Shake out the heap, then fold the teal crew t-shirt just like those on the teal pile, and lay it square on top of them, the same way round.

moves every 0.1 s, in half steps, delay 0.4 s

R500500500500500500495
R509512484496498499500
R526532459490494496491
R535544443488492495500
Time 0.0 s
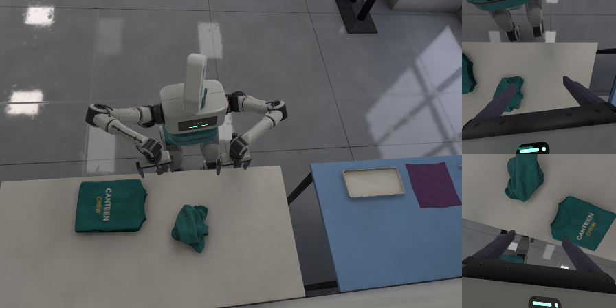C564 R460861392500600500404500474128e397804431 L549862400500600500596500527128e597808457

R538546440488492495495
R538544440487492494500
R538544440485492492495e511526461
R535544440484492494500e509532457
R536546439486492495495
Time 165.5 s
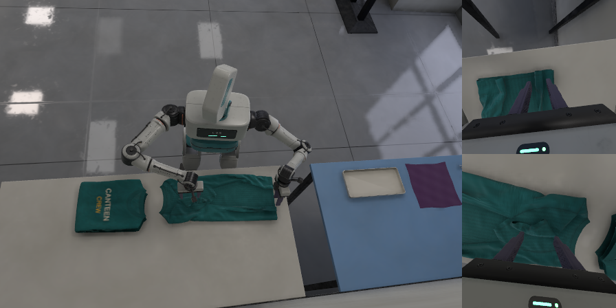C564 R499924385499600500401499487080e429845407 L621920382503596474512474404039e655893453

B499500498
B498500492
B497500483
B496500475
L499500499 B495500468
B493500461
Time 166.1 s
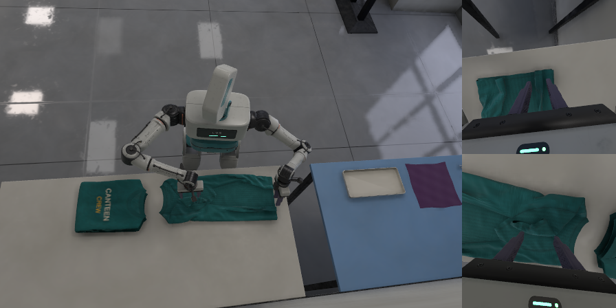C564 R498924386499600500401499488080e428845408 L620920381503596474512474404039e655893452

R497500500 B491501454
B490501447
B490500441
L499500499 B489500437
B488501432
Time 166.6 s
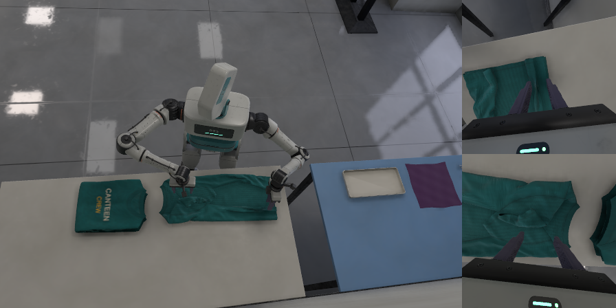C564 R485924394499600500400499502080e419845426 L605920373500596474499474404039e650893438

B487501428
B486501424
B486501422
B486501420
B486501419
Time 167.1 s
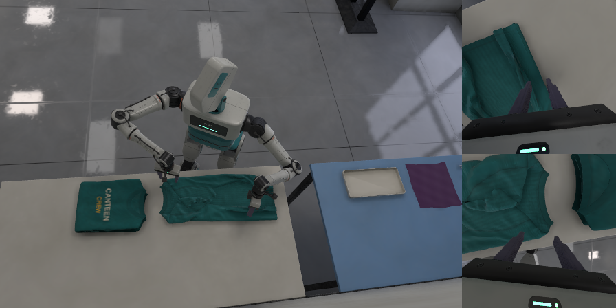C564 R464924414499600500404499527080e408845462 L575920364493596475475474407039e634893416

B485501418
L499498501 B485501419
B486501420
L500500500 B486501422
B486501425
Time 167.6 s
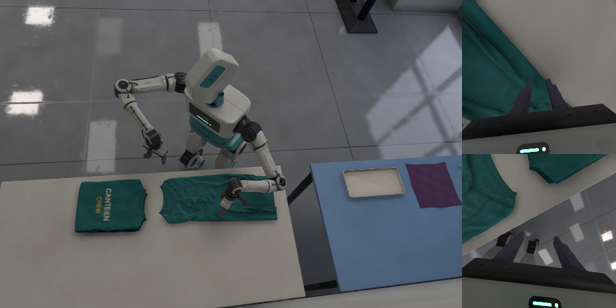C564 R446924445499600500416499555080e408845508 L537920364486597478447474419039e609893395

B487501429
B488501433
B489501437
B490501442
B491500449
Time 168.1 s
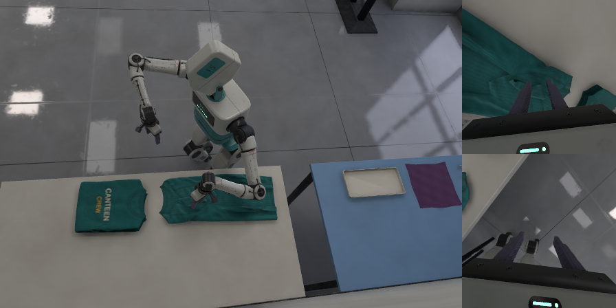C564 R440924479499600500436499577080e421845550 L502920374480596483426474438039e580893383

B492500455
L501500499 B493500462
B494500469
B496500477
R500500497 B497500484
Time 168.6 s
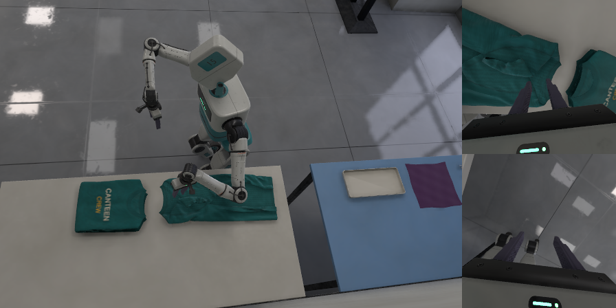C564 R441924503499600501454499589080e437845577 L479920388477596488415474455039e558893380

L501500499 B499500492
B504500498
B516500501
B531500501
B545500500
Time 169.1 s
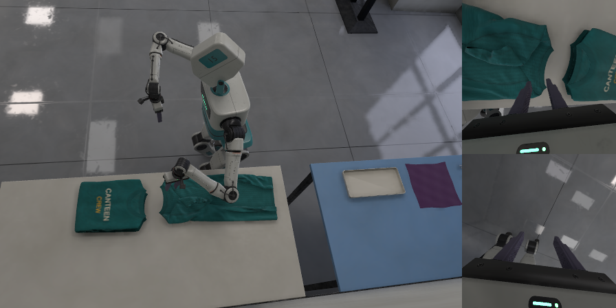C564 R442924512499600501461499592080e445845586 L472920394476596490411474462039e550893380

B553500499
B556500499
B554500500
B547500500
B535500500
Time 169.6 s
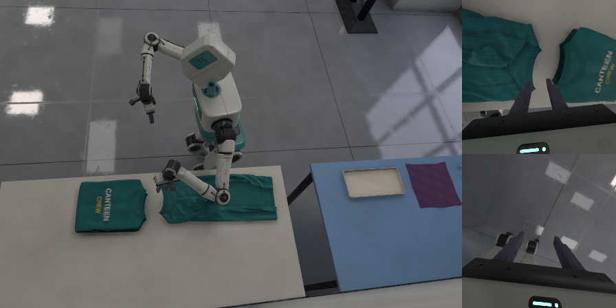C564 R425924507499600501461499592080e427845581 L455920389475596490411473462039e532893375

B521500500
B508500501
B502500508
B502500520
B506501534
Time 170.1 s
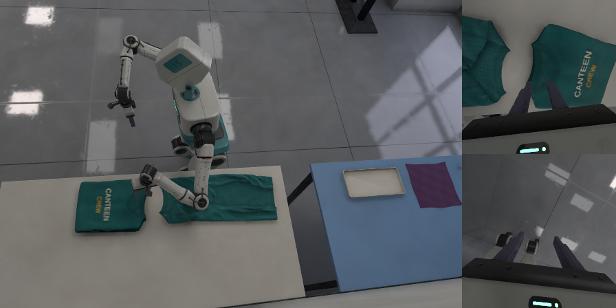C564 R402924500500600501461499592080e405845574 L432920383476597490411474462039e510893368

L500502497 B511501545
R500500497 B514500555
B515500563
L503500500 B516501569
R501500499 B517501573
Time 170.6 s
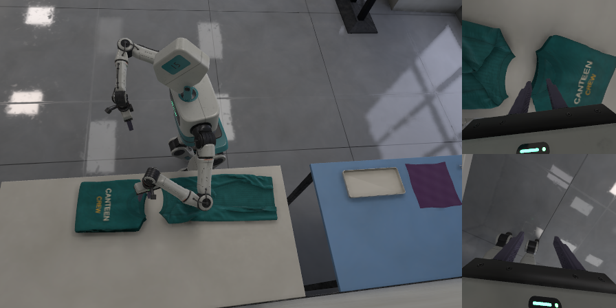C564 R401924489499600501453499588080e396845563 L442920375477596487415473454039e520893368

R500500497500498500500 B517501575
L500500500500498500500 B516501574
B516502571
R501500501 B515501566
B513501558
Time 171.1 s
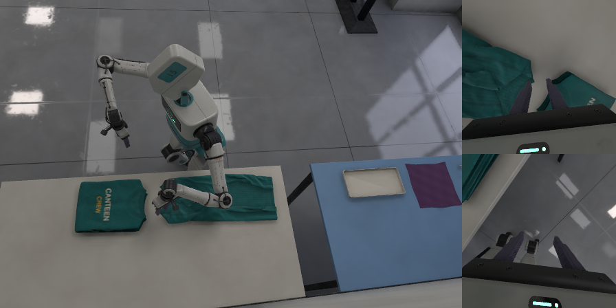C564 R399924457499600501431499572080e375845527 L469920358481596482431473433039e547893373

L499500501 B511501549
B509500539
B506500527
R499500501499502499500 L497500500 B503500514
R497500503 L497500500500502500500
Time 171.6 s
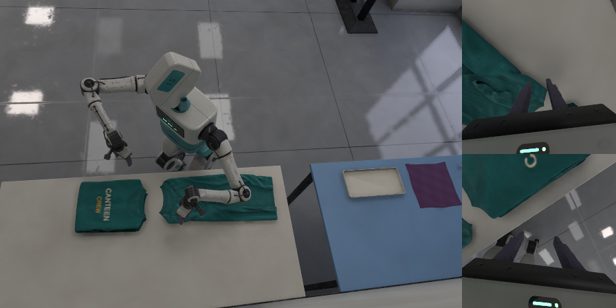C564 R405924430499600501415499553080e365845491 L497920350486596477449473418039e569893382

R499500501
hold
hold
R528502493500492500496 L486504504503514497500e494490489
R556502489500482500492 L471508509504526493503e486482479
